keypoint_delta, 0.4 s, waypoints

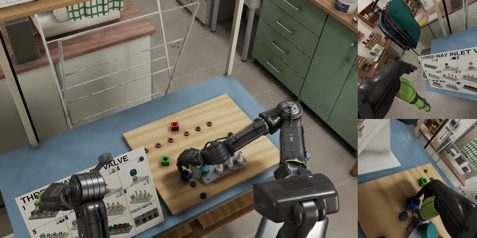R 72 1241 875, -2 100 2, -82 -2 57, 14, tips 15 26 124, 16 66 125, 7 44 69, -10 40 61, -21 40 56. L -259 916 521, 0 100 0, 91 0 -42, 96, tips 15 12 123, 21 -106 124, 4 -106 125, -13 -107 122, -28 -104 102. Base. Camera 1287, 3 73 68, 100 -3 0

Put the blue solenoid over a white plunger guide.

R501493500488499508511500492t502518495i502483494m500500496r500501496l500500497 L500500500 B500500500
